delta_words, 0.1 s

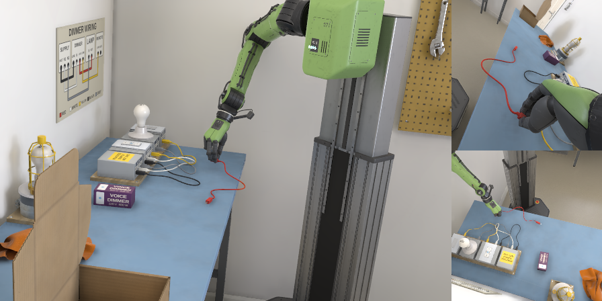R 17 653 2006, -3 99 13, -53 9 -84, 6, tips 17 35 125, 24 56 126, 9 56 125, -10 43 55. Base. Camera 701, 3 30 95, 100 -9 0

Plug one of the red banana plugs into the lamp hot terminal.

R down 1 near 1 tipaway 0 close 6t499520492i498492497m496489494r500500500 B500500500
